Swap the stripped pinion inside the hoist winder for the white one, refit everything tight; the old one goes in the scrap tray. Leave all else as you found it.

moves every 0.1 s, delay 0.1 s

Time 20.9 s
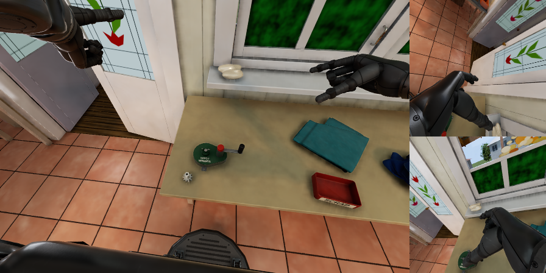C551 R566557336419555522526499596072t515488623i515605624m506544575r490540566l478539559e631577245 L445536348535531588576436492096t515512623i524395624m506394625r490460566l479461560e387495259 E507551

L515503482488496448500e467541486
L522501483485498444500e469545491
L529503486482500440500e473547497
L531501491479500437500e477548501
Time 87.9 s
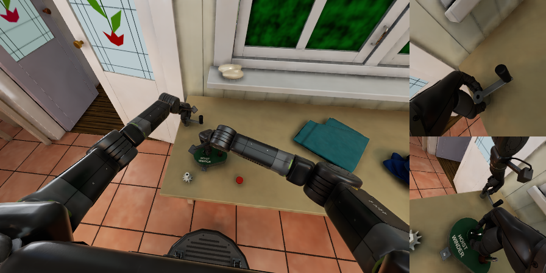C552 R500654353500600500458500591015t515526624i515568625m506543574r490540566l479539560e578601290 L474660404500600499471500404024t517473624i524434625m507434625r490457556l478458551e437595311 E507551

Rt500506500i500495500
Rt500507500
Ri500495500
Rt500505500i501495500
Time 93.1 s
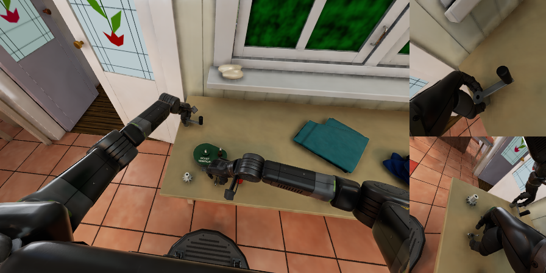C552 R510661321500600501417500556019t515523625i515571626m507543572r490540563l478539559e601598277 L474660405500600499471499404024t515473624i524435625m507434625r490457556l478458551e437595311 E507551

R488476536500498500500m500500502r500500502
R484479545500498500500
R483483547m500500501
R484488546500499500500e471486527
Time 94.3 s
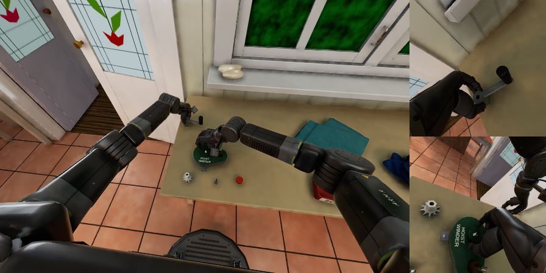C552 R500657353500600500415500552026t515518625i515576626m506543574r490540566l479539560e581592294 L474660404500600499471499404024t515473624i524435625m507434625r490457556l478458551e437595311 E507551

R500502499t500505500i500494500
Rt500504500i500494500
Rt500500499i500497500 Lt504470489i499512496m498515494
Rt501515496i502485496m500500499r500500499l500501499
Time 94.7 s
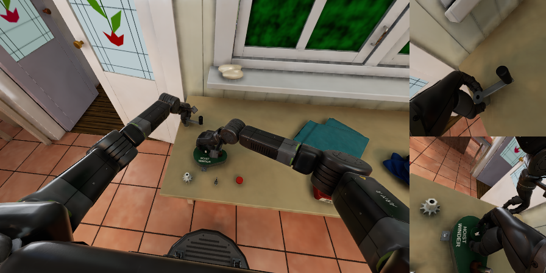C552 R500659353500600500415500552019t515523625i515570626m506543574r490540566l479539560e580593294 L474660404500600499471499404024t515473624i524435625m507434625r490457556l478458551e437595311 E507551

Rt503530490i505470489m500500497r500500497l500500498
Rt505541483i507461481l501500497
Rm500500497r500500497l501500497
Rt505540483i503462481m500500497r500500497
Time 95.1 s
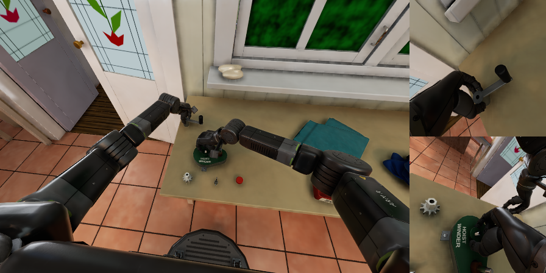C552 R500659353500600501415500552016t515525624i519568625m506543572r490540564l479539558e580593294 L474660404500600499471499404023t516473624i525435625m505434625r490457556l478458551e437595311 E507551

Rm500500497r500500497l500500497
Rm500500497r500500497
R500497499
R500488499m500500497r500501497l500501498
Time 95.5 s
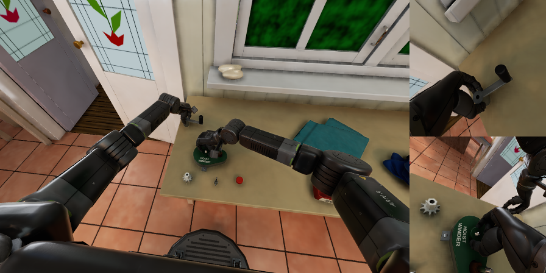C552 R500659353500600500415500552015t515525624i516568625m506543568r490540560l479539554e580593294 L474660404500600499471499404023t516473624i525435625m505434625r490457556l478458551e437595311 E507551

R501477500
R500467500t506540482m500500497l500501498
R500463499e508482507
R500461499m500501498r500501499l500501499
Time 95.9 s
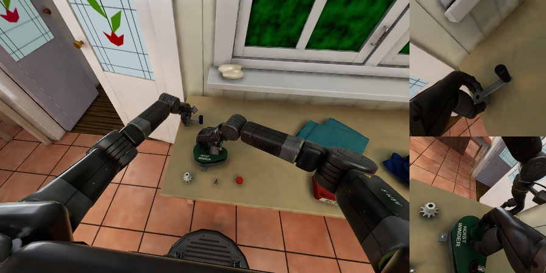C552 R500652353500600500415500552016t515525624i516568625m506543565r490541557l479540552e582591295 L474660404500600499471499404023t516473624i525435625m505434625r490457556l478458551e437595311 E507551

R503465500
R512475503
R525483508t505539483m500501499r499501499l500501499
R541494513
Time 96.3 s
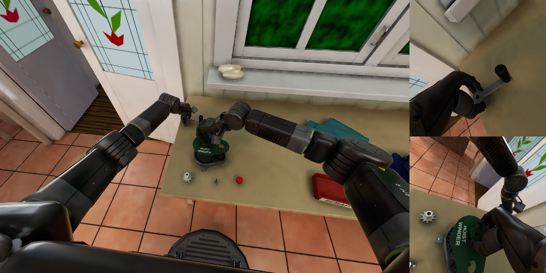C552 R501639353500600501415500552016t516525624i516568625m506544563r490542557l478541551e586584297 L474660404500600499471499404023t516473624i525435625m505434625r490457556l478458551e437595311 E507551

R550500516
R555507518
R555511518
R553519517
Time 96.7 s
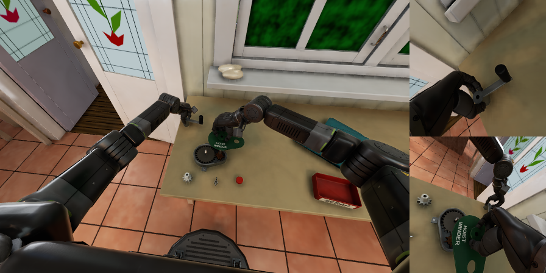C552 R519638360500600500415500552016t516525624i516568625m506545563r490542556l478542551e594583293 L474660404500600499471499404023t516473624i525435625m505434625r490457556l478458551e437595311 E507551

R547528515e505508493
R535538511e496513496
R522543507e489517498
R510538503500500500500e486517499
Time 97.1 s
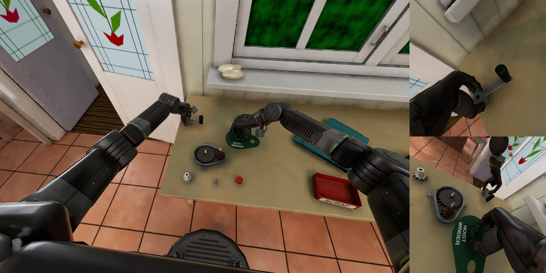C552 R538649366500600500415500552016t516525624i516568625m506545563r490542556l478542551e597586289 L474660404500600499471499404023t516473624i525435625m505434625r490457556l478458551e436595311 E507551

R503527501e488513500
R499517499e491508501 Lt502471489i497513496m501514494
R500513499t503531489i504470488r500501500
R500507499t501511497i501489497r500501500
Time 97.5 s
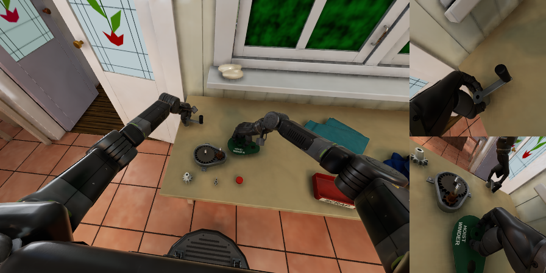C552 R541662367500600500415500552016t516525624i516568625m506545563r490542556l478542551e593592289 L474660404500600499471499404023t516473624i525435625m505434625r490457556l478458551e436595311 E507551

Rt500499500i500501500r500499500
Rt500499500i501501500r500499500
R500499499t500498500i501501500
R500499499t500498500i501501500
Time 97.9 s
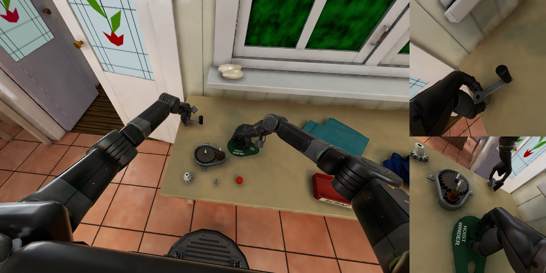C552 R541665367500600500415500552020t516523624i516570625m506545563r490542556l478542551e592593289 L474660404500600499471499404024t516473624i524435625m507434625r490457556l478458551e436595311 E507551

Rt500494500i500505500m500499502r500500501l500499501
Rt499492500i499509500m500499505r500499504l501497503
Rt499494500i499507500m500500506l500499504
Rt499498500i499503500m500500506r500499507l501498504
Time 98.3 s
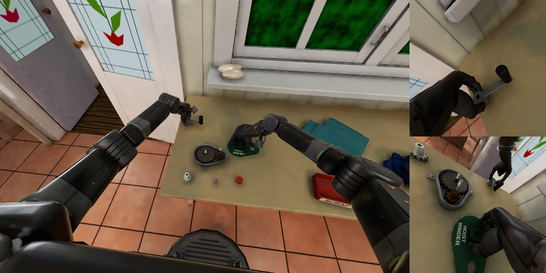C552 R541665367500600500415500552027t516518624i516575626m506544565r490541557l478541552e592593289 L474660404500600500471500404024t516473624i524435625m507434625r490457556l478458551e437595311 E507551

R500497499m500500506l501499505
R500489499m500499505r500500504l501499504
R500480499500501500500t500504500i500497500m500499504r500500503l500500504
R499478499500506503500t500505500i500495500
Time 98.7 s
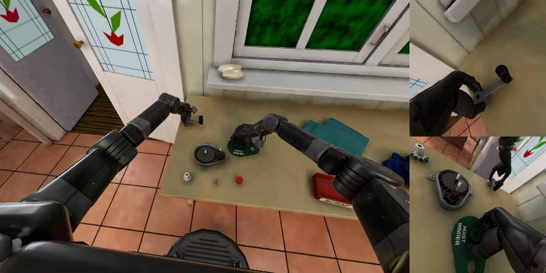C552 R541663367500600500415500552030t515515624i515578626m506544572r490540564l479539558e592592289 L474660404500600499471499404024t516473624i524435625m507434625r490457556l478458551e437595311 E507551

R498482497499511506500i500495500m500500501
R496486496499516508500t500504500i500495500
R494488495498517508500t500504500i500495500
R492489493498518508500
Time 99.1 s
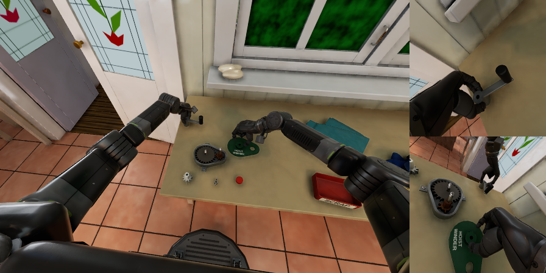C552 R540656367493600500423495563023t515520624i515573626m506543574r490540566l478539560e598590286 L474660404500600499471499404024t516473624i524435625m507434625r490457556l478458551e437595311 E507551

R492489493499518509500t500499500i500499500
R491489492499519509500t500505499i500493499m500500499r500500499l501500499
R491489492499518509500t500501500i500499500m500501500r500500501l501500500
R490490491498518509500t500504499i500495499r500499500
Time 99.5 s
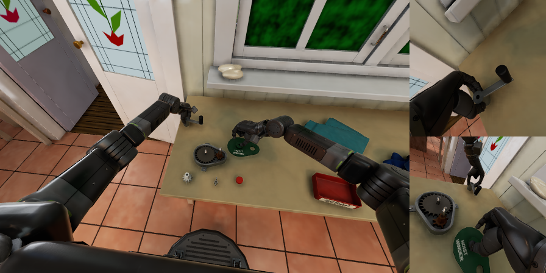C552 R537652364482598501442488581019t515523624i515569625m506543574r490540566l478539560e603591282 L474660404500600499471499404024t516473624i524435625m507434625r490457556l478458551e437595311 E507551

R489491491498518509500t499500500i499502500m500500501r500500501
R489492491498519509500
R488491491499519509500
R488491490499519509500i500501500
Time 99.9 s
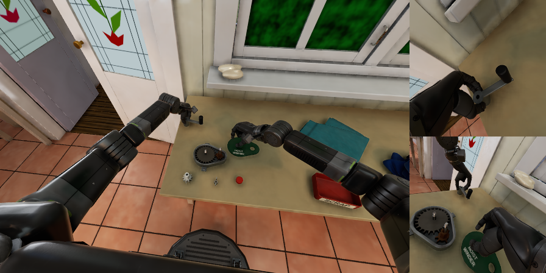C552 R532648361470595505465485593015t515525624i515568625m506544575r490540566l479539560e605595277 L474660404500600499471499404024t516473624i524435625m507434625r490457556l478458551e437595311 E507551

R488491490498518509500
R488492490498518508500e491520487
R488492491499518508500
R488493491499519509500
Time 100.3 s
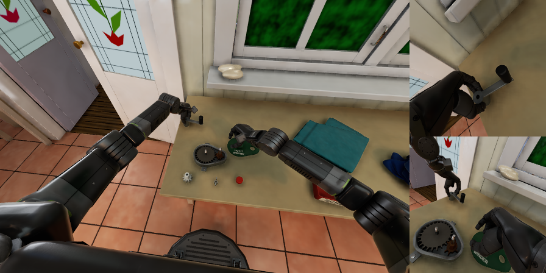C552 R528645358461591511492484598016t515525624i515568625m506544575r490540566l479539560e603603270 L474660404500600499471499404024t516473624i524435625m507434625r490457556l478458551e437595311 E507551

R489493491499519509500
R489494491499518509500
R489495491499518508500
R490496491498518509500
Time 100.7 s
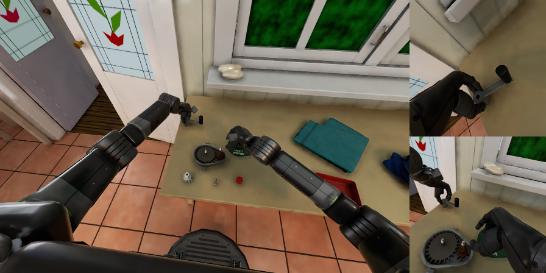C552 R523642355454586521519486597016t515525624i515568625m506544575r490540566l479539560e596612265 L474660404500600499471499404024t516473624i524435625m507434625r490457556l478458551e437595311 E507551

R490497491498518509500
R491499492499518508500e477517489
R491500492499518508500
R493503494499518508500
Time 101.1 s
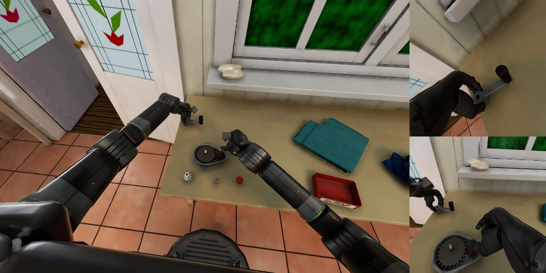C552 R519641352451581531544493589016t515525624i515568625m506544575r490540566l479539560e587620259 L474660404500600499471499404024t516473624i524435625m507434625r490457556l478458551e437595311 E507551

R495507495499516508500
R497518497499511505500
R499528499
R500533499e497503492
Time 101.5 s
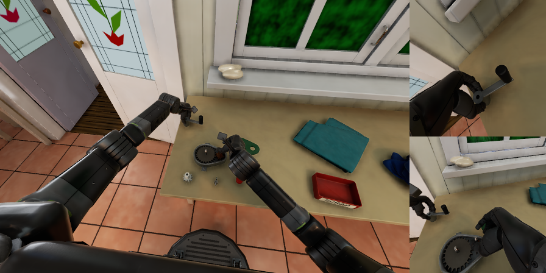C552 R517644351450577541563499578016t515525624i515568625m506544575r490540566l479539560e578626254 L474660405500600499471499404024t516473624i524435625m507434625r490457556l478458551e437595311 E507551

R500530499500500500500t500501500i500498500e500502494
R501522499t500503500i500496500
R500514499
R500506499t500503500i500496500
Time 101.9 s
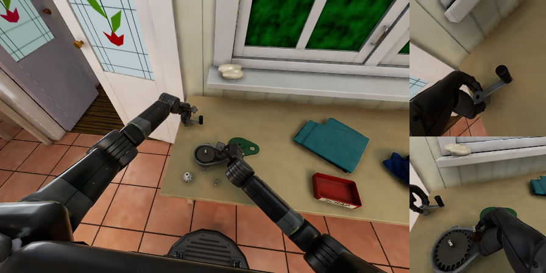C552 R517657351451577541563500577014t515526624i515567625m506543575r490540566l479539560e577627252 L474660405500600499471499404024t516473624i524435625m507434625r490457556l478458551e437595311 E507551

Rt500503500i500496500
R500499499i500496500
Rt500503500i500496500
Ri500495500
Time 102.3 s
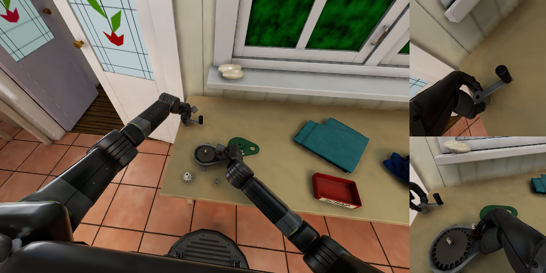C552 R517659351451577541563500577008t515530624i515562625m506543575r490540566l479539560e576627251 L474660405500600499471499404024t516473624i524435625m507434625r490457556l478458551e437595311 E507551

Rt500503501i500501500
Rt500499500i500498499
Rt501507498i502491497m500500498r500500498l500500499
Rt501514495i503483494m500500497r500500497l500500497
Rt502518494i504479493m500500497l501500497
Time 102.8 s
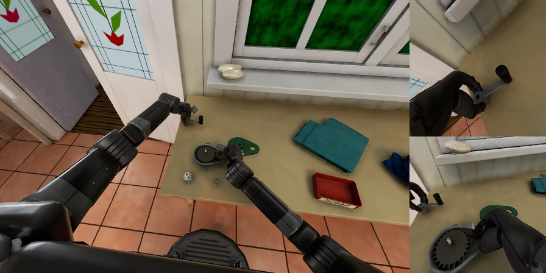C552 R517659351451577541563500577006t515531624i515561625m506544574r490540566l479539560e576627251 L474660405500600499471499404024t516473624i524435625m507434625r490457556l478458551e437595311 E507551

Rm500500497r500500497
Rm500500497r500500497l501501497
Ri501480492m500500497
Rm500500497r500500497
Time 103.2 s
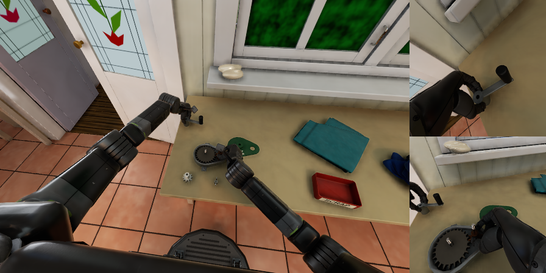C552 R517659351451577541563500577004t515533623i518560626m506544570r490540562l479539556e576627251 L474660404500600499471499404024t516473624i524435625m507434625r490457556l478458551e437595311 E507551

R500497499m500500497r500500497l500500498
R500490499
R500479499t503517494m500500497r500501497l500500498
R500469499
